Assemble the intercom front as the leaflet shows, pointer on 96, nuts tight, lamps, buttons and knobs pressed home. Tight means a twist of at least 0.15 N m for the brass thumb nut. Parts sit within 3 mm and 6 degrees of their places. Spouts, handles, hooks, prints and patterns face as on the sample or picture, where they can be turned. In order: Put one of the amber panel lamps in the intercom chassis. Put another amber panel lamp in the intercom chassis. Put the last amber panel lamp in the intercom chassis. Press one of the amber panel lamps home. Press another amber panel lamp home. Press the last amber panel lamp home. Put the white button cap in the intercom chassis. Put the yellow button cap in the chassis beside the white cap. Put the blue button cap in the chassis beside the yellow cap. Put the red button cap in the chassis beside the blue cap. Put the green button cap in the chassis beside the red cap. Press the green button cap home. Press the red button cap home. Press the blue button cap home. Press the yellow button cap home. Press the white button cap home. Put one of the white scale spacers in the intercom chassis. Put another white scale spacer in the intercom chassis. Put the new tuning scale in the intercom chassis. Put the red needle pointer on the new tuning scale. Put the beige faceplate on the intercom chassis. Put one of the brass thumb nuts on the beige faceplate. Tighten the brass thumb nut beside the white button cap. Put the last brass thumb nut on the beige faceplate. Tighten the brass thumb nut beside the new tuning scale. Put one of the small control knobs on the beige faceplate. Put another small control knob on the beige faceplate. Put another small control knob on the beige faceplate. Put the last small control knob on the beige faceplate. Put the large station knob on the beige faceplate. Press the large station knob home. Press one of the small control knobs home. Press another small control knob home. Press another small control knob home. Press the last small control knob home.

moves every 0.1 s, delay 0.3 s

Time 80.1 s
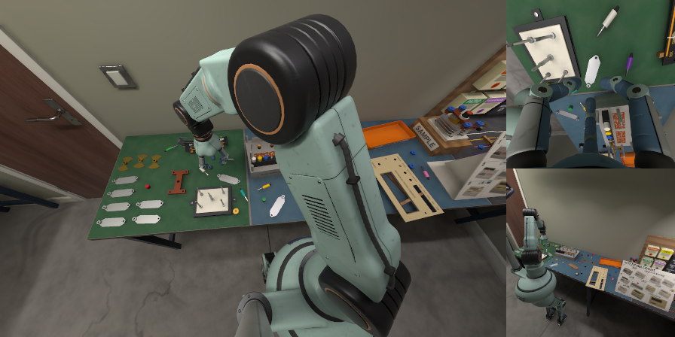C559 R460636343504600497557500582033t500476647i521512647m479512647e510524296 E495560

R440525488501498502500
R447525489501498502500
R455521491501498502500
R468516494
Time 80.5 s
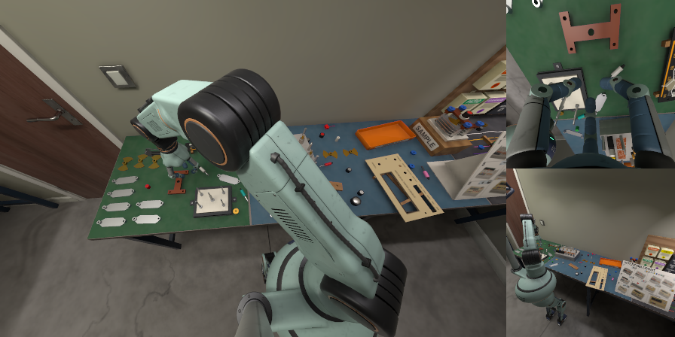C559 R435641337503600498554500584033t500476647i521512647m479512647e493538295 E495560

R480510497501499502500
R491504499
hold
hold
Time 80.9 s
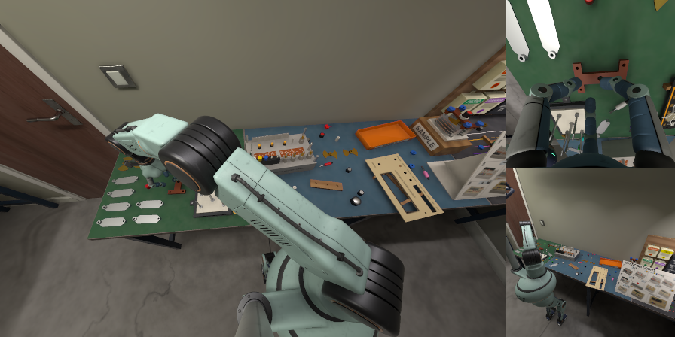C559 R412652332502600499552500585033t500476647i521512647m479512647e481555294 E495560

hold
B500502500
B500507500
B501515500
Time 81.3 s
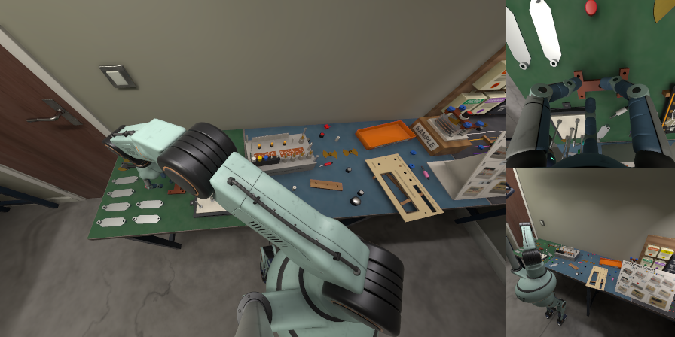C559 R409653332500600500551500586033t500476647i521512647m479512647e479557293 E495560

B501522499
B502527499
B502531499
B502532500
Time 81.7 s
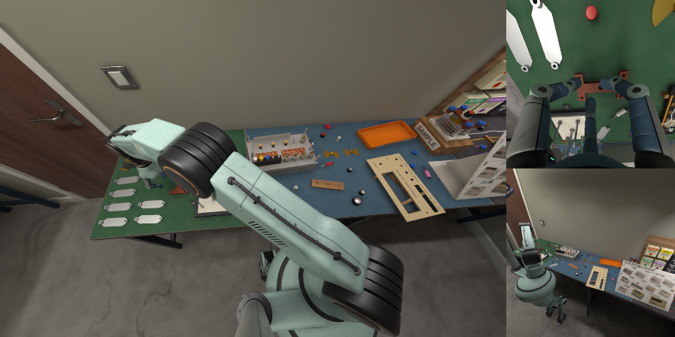C559 R409653332500600500551500586033t500476647i521512647m479512647e479557294 E495560

B502530500
B502526499
B502522499
B501515500
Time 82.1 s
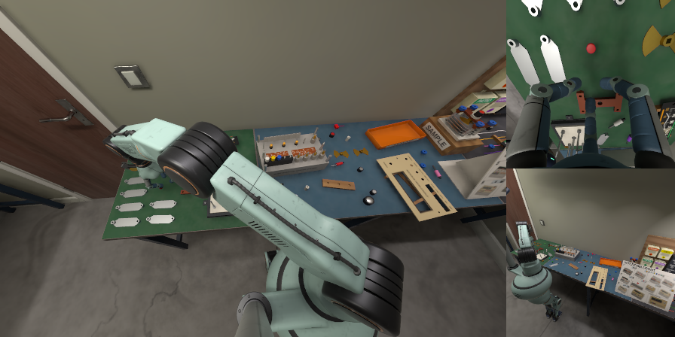C559 R409653332500600500551500586033t500476647i521512647m479512647e480557293 E495560

R501500500 B500508500
hold
hold
hold
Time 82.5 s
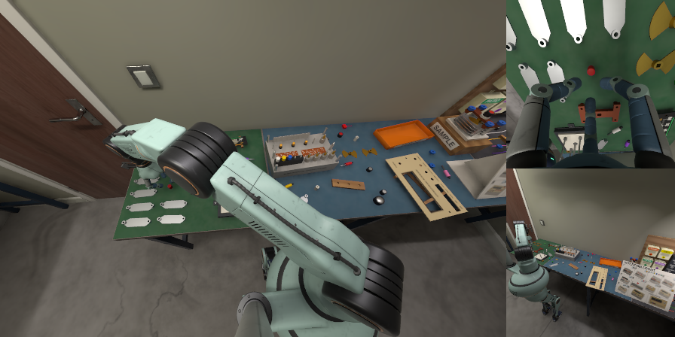C559 R410653332500600500552500586033t500476647i521512647m479512647e480557293 E495560

hold
hold
hold
hold
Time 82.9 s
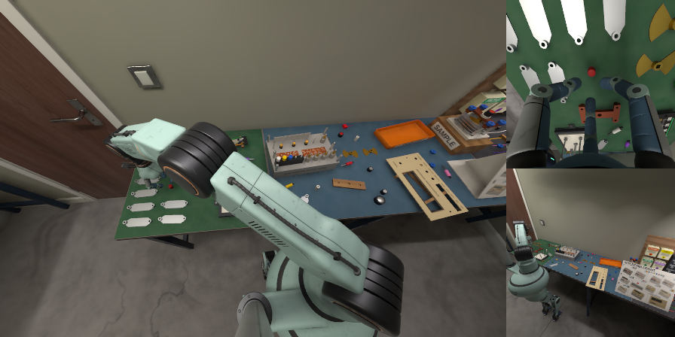C559 R409653332500600500551500586033t500476647i521512647m479512647e479557294 E495560

R500502500
R499504500
R499506501
R500507501
R500507500
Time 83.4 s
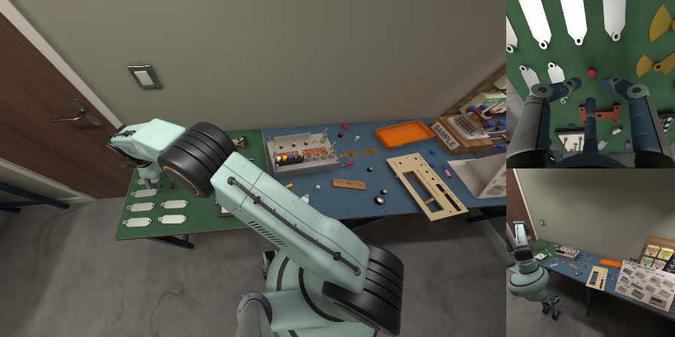C559 R409653332500600500551500586033t500476647i521512647m479512647e479557294 E495560

R500506500
hold
hold
hold
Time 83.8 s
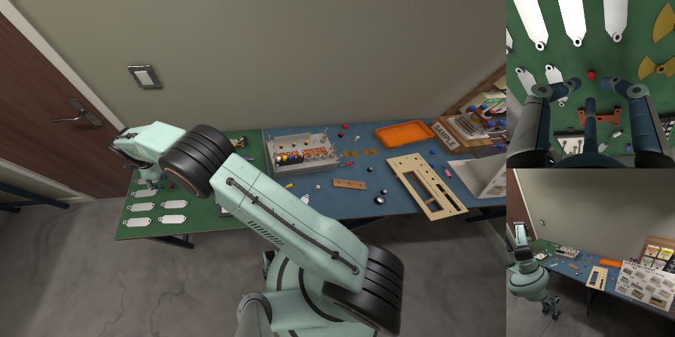C559 R409656332500600500551500586033t500476647i521512647m479512647e479559294 E495560

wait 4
R499504500t500503499i497498499m503499499
R498508500t500507497i491495496m509495496
R498513501t500503499i496498499m504498499
R498516501t500506498i492495497m508495497
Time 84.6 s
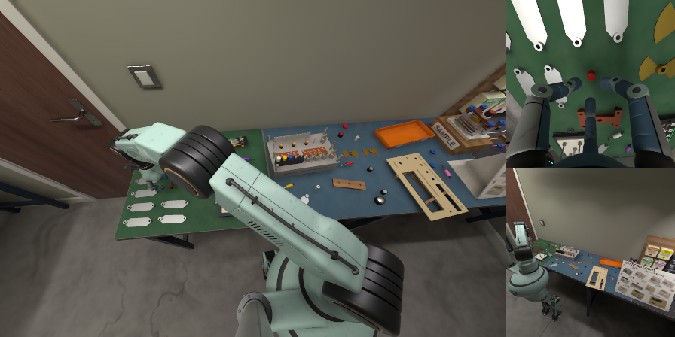C559 R409657332500600500551500586033t500476647i521512647m479512647e479559294 E495560

R499517501t500499501i500500501m499500501
R500515500t500497502i504502502m496502502
R500510500
R500506500
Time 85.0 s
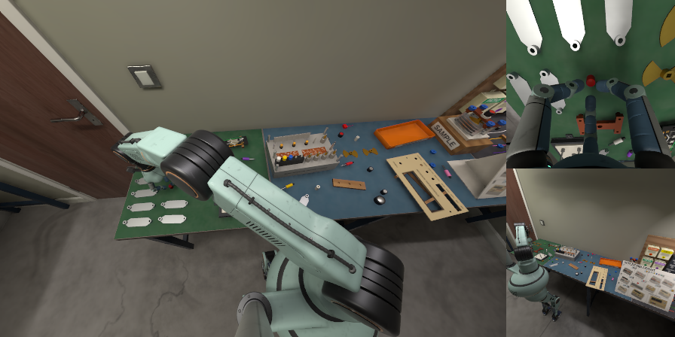C559 R408662332500600500551500586020t500481645i515509645m485509644e478563295 E495560

hold
hold
hold
Rt500505500i496498500m508496500
